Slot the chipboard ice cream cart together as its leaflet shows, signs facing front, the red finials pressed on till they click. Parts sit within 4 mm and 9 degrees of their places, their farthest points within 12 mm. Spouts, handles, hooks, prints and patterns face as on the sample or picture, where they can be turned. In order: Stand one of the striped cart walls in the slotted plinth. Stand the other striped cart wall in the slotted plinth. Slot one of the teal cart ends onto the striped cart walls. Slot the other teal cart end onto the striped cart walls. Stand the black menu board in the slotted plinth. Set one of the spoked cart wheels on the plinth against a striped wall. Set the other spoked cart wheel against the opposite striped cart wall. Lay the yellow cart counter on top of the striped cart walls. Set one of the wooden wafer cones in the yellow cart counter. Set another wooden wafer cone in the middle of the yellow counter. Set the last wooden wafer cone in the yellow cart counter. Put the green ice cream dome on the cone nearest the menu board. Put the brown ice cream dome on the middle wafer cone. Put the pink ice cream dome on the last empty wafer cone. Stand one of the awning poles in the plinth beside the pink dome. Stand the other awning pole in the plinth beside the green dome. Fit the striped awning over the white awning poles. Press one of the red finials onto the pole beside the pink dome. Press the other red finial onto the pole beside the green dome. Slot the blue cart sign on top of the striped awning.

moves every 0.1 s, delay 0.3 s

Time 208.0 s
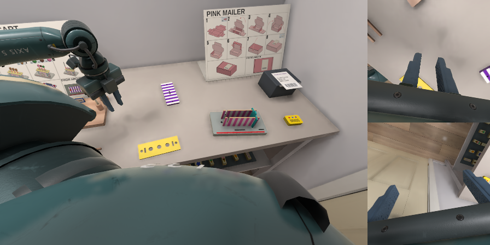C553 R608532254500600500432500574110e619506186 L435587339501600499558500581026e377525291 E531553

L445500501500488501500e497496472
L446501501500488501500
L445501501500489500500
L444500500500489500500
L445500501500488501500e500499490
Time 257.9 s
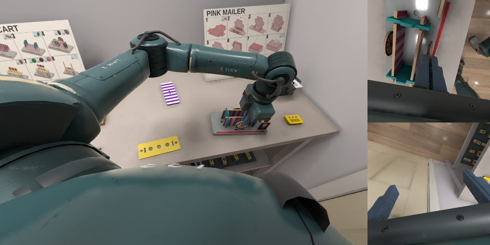C553 R608531254500600500432500574110e619505186 L550598330498600508504508400003e476543338 E531553

hold
L499503501
L499506501
L500506501
L500505500
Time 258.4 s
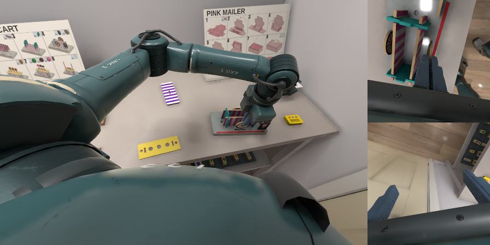C553 R608531254500600500432500574110e619505186 L550598330498599512504512401003e477542338 E531553

L500503499
L500502498
L500502497
L500502498499500500500
L500503501493500500500
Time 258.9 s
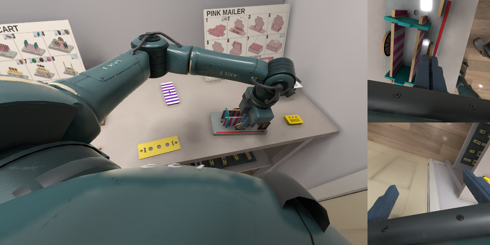C553 R608531254500600500432500574110e619506186 L550600330498599512504512401003e477543338 E531553

L500504504488500499500
L500507504490500499500
L500511503
L500514501
L499517501
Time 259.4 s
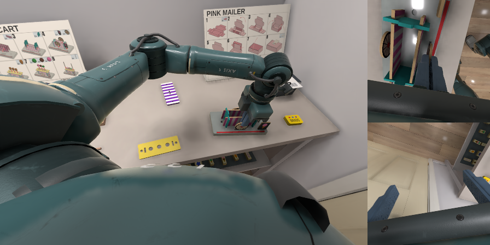C553 R608531254500600500432500574110e619506186 L550600331499600501504501400003e476544338 E531553

hold
hold
L499511501
L499505501500500501500
L499500501
L499496501502500501500
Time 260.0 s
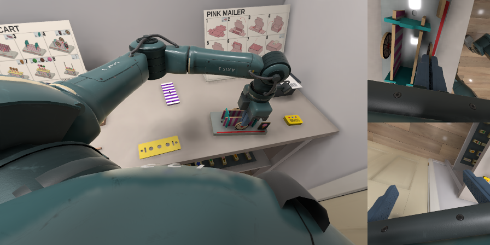C553 R608531254500600500432500574110e619506186 L550600331500600500504500400003e476545338 E531553

L500495499503500500500
L501496498504500500500
L500498498505500500500
L500499498505500500500
L500500498505500500500
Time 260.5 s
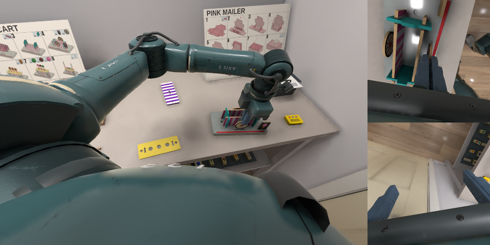C553 R608531254500600500432500574110e619505186 L550599331499600502504502400003e475543338 E531553

L500500498504500500500e502494500
hold
L501499499
hold
L500500500
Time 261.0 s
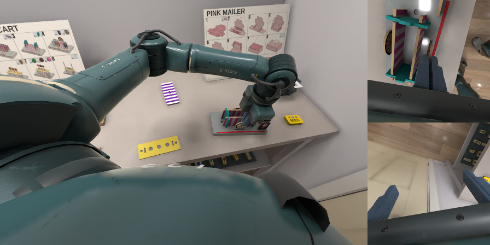C553 R608531254500600500432500574110e619506186 L550598330499599511504511401003e476542338 E531553

hold
L500503501
L500506501501500501500
L500506501
L500504500500500500500
L500503499
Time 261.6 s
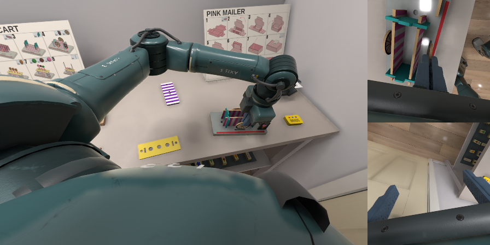C553 R608531254500600500432500574110e619506186 L550599330499599512504512401003e477541338 E531553

hold
L500502498
L500502498499500500500
L500503501493500500500
L500504504488500499500
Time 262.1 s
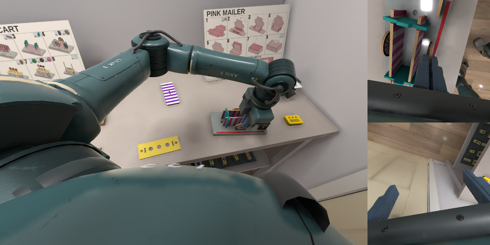C553 R608531254500600500432500574110e619506186 L550600330498599513504513401003e477542338 E531553

L499507504491500499500
L499510502496500500500
L499511501
L499510501
L499508501
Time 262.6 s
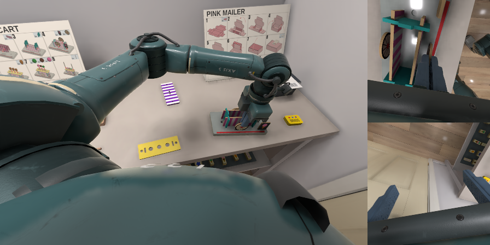C553 R608531254500600500432500574110e619506186 L550601331499600501504501400003e476544338 E531553

hold
hold
L500504500
L500501500500500501510
L500501500500500501507
hold
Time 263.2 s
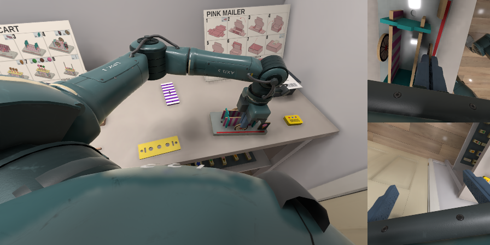C553 R608531254500600500432500574110e619506186 L550603331499600500504500400003e476545338 E531553

hold
L500497500
L500486500
L498474500500500500540
L487469498500499501540
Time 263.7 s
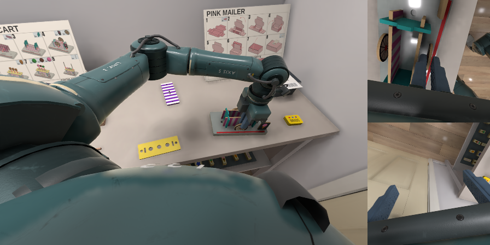C553 R608531254500600500432500574110e619506186 L550603331498600500504500400009e476545338 E531553

L474472495500498503540
L460487492499496505540
L452502490499495507540
L448509489499496507540
L448510488498496507500
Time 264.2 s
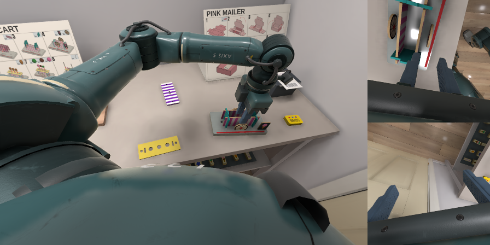C553 R608531254500600500432500574110e619506186 L542590329496600500506500400035e471539340 E531553

L447511488498495507500
L448511488498495507500
L448510489498495507500
L448509489499495508500
L449509489499496508500
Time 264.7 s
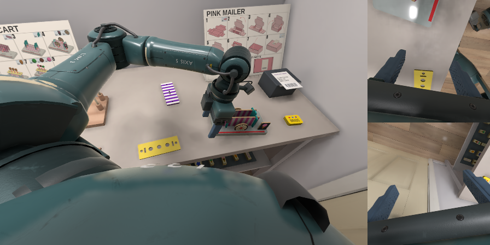C553 R608531254500600500432500574110e619506186 L514595323484599497515500401079e452541343 E531553

L450510488498496507500
L450512489498495507500
L455514490499495507500
L469519493
L484522496
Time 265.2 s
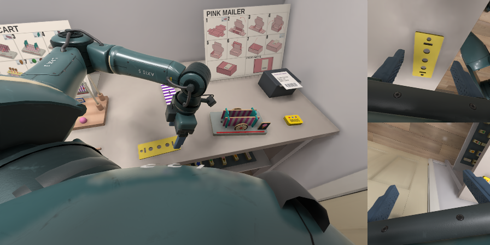C553 R608531254500600500432500574110e619506186 L486600317472596493523500403080e431542340 E531553

L494515498
hold
hold
hold
L502505502500499501490
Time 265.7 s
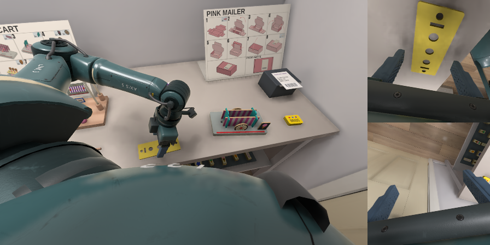C553 R608531254500600500432500574110e619506186 L474609314467594491526500404080e420545335 E531553

L502510502
L502511501500499501500
L501508500
L500504500
hold
hold
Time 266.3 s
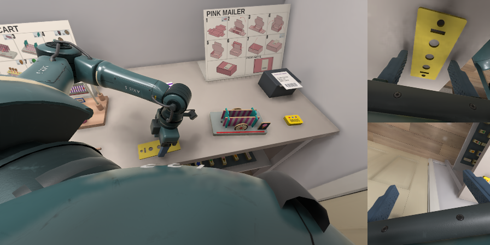C553 R608531254500600500432500574110e619506186 L475612315466594491527501404070e421547336 E531553

L500500500500500500483
hold
hold
hold
L500498500
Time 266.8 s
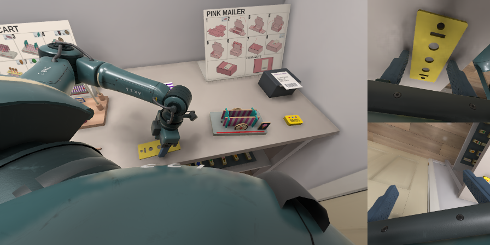C553 R608531254500600500432500574110e619506186 L475613315466594491528501404061e421547336 E531553

L502486501500500500494
L506473503
L519470507500502500500e519486509
L534472512500504501500e535486514
L544478516500504501500e547484514
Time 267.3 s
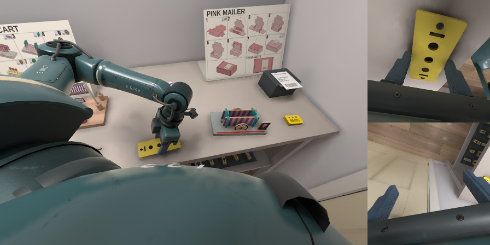C553 R608531254500600500432500574110e619506186 L476609315466594491528501404057e421547336 E531553

L548484517500504500500e548478512
L549486517500505500500e549479508
L550486518500505500500e547482504
Re500500499 L550486518500505499500e548479500
L549487517501504499500e546481496
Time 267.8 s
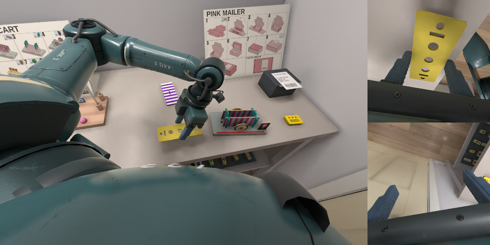C553 R608532254500600500432500574110e619506186 L496596322465593493521500402057e440538342 E531553

L550487517501504500500e548484492
L549487517501505500500e546485489
L550485518500505499500e548486485
L550487518500505499500e546495482
L548496518501505500500e546504478
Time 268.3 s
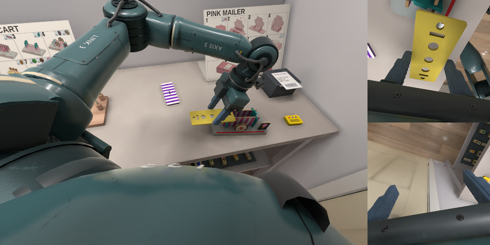C553 R608532254500600500432500574110e619506186 L524589332464593495513500401057e466528341 E531553

L543506516501504500500
L527519510
L510526504501501499500
L501520502
hold
